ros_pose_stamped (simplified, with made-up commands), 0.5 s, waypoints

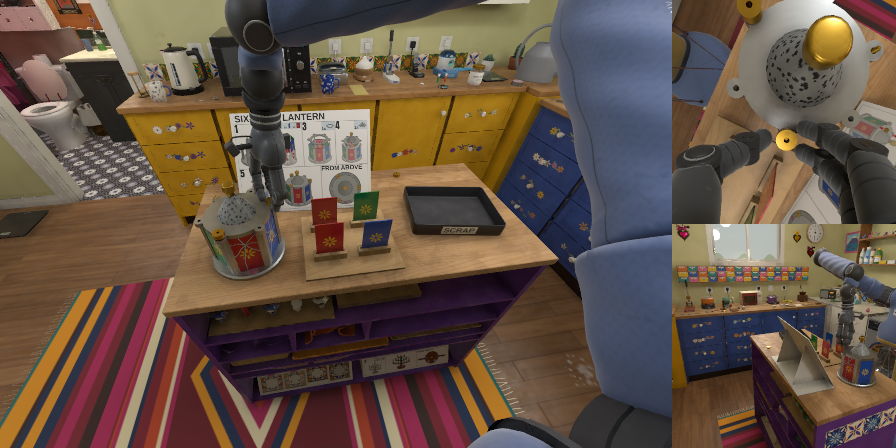R 667 43 167, -2 11 -99, 93 37 2, 27, tips 0 -25 177, 15 24 178, -15 24 178. Camera 138 -19 555, 72 -13 -68, -18 -98 0
pose: {position: {x: 0.6666, y: 0.0433, z: 0.1665}, orientation: {x: -0.559, y: -0.827, z: -0.037, w: 0.040}}
gripper: {position: 0.0269}
thumb: {thumb_x: 0.0000, thumb_y: -0.0253, thumb_z: 0.1765}
index: {index_x: 0.0152, index_y: 0.0240, index_z: 0.1780}
middle: {middle_x: -0.0152, middle_y: 0.0241, middle_z: 0.1776}

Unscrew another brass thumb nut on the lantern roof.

pose: {position: {x: 0.6665, y: 0.0433, z: 0.1675}, orientation: {x: -0.559, y: -0.827, z: -0.038, w: 0.040}}
gripper: {position: 0.0175}
thumb: {thumb_x: 0.0000, thumb_y: -0.0210, thumb_z: 0.1766}
index: {index_x: 0.0152, index_y: 0.0196, index_z: 0.1780}
middle: {middle_x: -0.0152, middle_y: 0.0203, middle_z: 0.1778}
